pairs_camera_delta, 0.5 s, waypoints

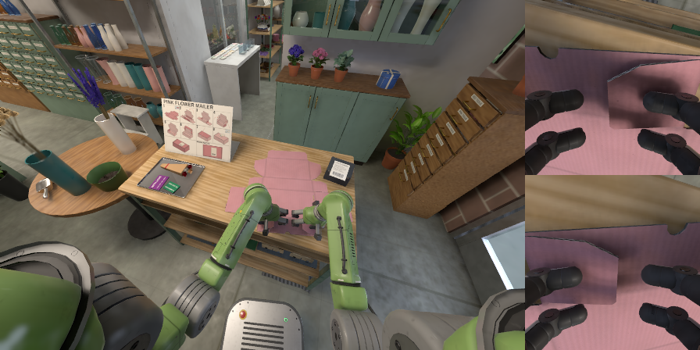R 175 203 752, -22 45 86, -97 -18 -15, 45, tips 18 -31 131, 18 30 131, -18 30 131, -18 -30 131. L 47 194 760, 25 48 84, -96 5 26, 45, tips 18 31 131, 18 -30 131, -18 -30 131, -18 30 131. Base. Camera 726, 0 -65 -76

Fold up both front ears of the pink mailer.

R: position x=+36 y=-45 z=-39 rotation rx=+0.2 ry=-0.1 rz=+0.1 grip=-1 thumb thumb_x=+0 thumb_y=+1 thumb_z=+0 index index_x=+0 index_y=+0 index_z=+0 middle middle_x=+0 middle_y=+0 middle_z=+0 ring ring_x=+0 ring_y=+0 ring_z=+0 | L: position x=-34 y=-50 z=-35 rotation rx=+0.1 ry=+0.2 rz=-0.2 grip=-1 thumb thumb_x=+0 thumb_y=-1 thumb_z=+0 index index_x=+0 index_y=+0 index_z=+1 middle middle_x=+0 middle_y=+0 middle_z=+1 ring ring_x=+0 ring_y=+1 ring_z=+1
